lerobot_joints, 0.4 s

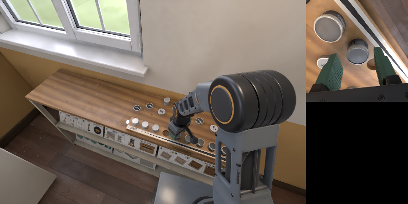R joints -26 26 126 0 28 -28, 385 156 58, 0 0 -100, -81 59 0, 54. Torso joints 455. Base. Camera 13 185 718, 62 16 -77, 25 -97 0
{"j1.pos": -25.7, "j2.pos": 25.9, "j3.pos": 125.7, "j4.pos": -0.3, "j5.pos": 28.4, "j6.pos": -27.9, "grip.pos": 57, "t1.pos": 455.1, "forward.pos": 0.0, "left.pos": 0.0, "turn_left.pos": 0.0}

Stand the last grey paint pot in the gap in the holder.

{"j1.pos": -24.8, "j2.pos": 32.7, "j3.pos": 108.8, "j4.pos": 1.1, "j5.pos": 35.8, "j6.pos": -22.7, "grip.pos": 57, "t1.pos": 455.0, "forward.pos": 0.0, "left.pos": 0.0, "turn_left.pos": 0.0}
